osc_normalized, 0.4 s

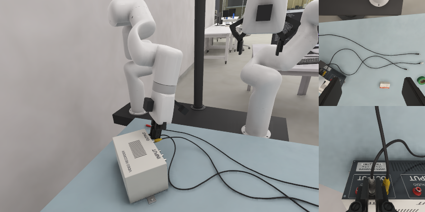R 444 15 915, 20 -17 -97, 65 76 0, 10. L 281 292 1165, 0 0 -100, 0 100 0, 89. Camera 910 303 1283, -78 -44 -44, -46 88 -7

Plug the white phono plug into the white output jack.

[-0.022, 0.029, 0.000, 0.011, 0.001, 0.017, 1.00, 0.000, 0.000, 0.000, 0.000, 0.000, 0.000, -1.00]
